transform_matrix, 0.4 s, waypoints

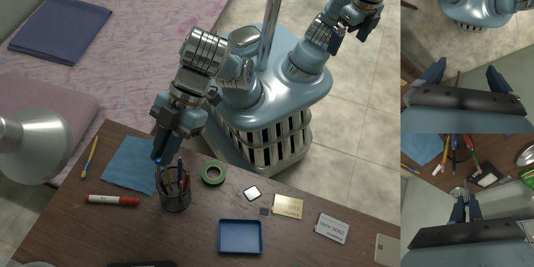R 412 -630 242, 25 -57 -78, 93 38 2, 14. L 312 -26 176, 0 0 -100, 0 100 0, 94. Camera 754 -735 878, -47 26 -84, 50 87 0
right matrix: -0.280 0.926 0.252 0.412 0.729 0.376 -0.571 -0.630 -0.624 0.024 -0.781 0.242; gripper: 0.014
left matrix: -1.000 0.000 -0.001 0.312 0.000 1.000 0.001 -0.026 0.001 0.001 -1.000 0.176; gripper: 0.094

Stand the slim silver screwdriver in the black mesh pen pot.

right matrix: -0.266 0.936 0.230 0.410 0.771 0.350 -0.533 -0.626 -0.579 0.035 -0.814 0.228; gripper: 0.012
left matrix: -1.000 0.000 -0.001 0.312 0.000 1.000 0.000 -0.026 0.001 0.000 -1.000 0.176
